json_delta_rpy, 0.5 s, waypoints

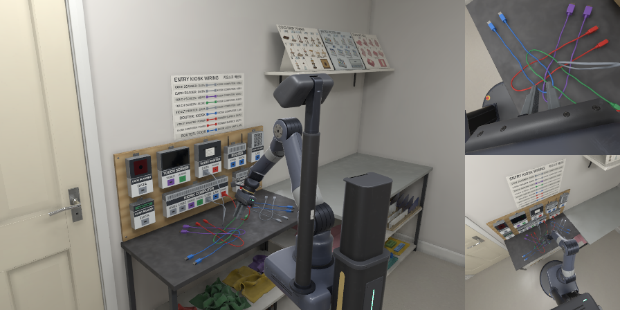R 472 116 100, 1 46 -89, 100 0 1, 18. Base. Camera -828 842 820, 85 -46 -27, -48 -88 0

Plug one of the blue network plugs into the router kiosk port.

{"arm": {"position": {"x": -14.9, "y": 37.9, "z": -49.6}, "rotation": {"roll": -1.9, "pitch": 0.0, "yaw": 19.7}}}
